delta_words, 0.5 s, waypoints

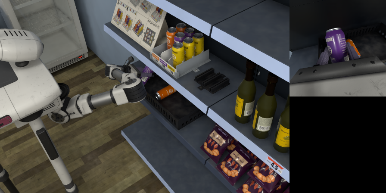R -101 1100 1395, 84 42 35, 43 -10 -90, 52. Base. Camera 1259, -7 68 73, 99 11 0

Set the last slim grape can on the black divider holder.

R left 4 up 86 near 173 tipnear 2 ccw 13 tipleft 22 close 10 B500500500
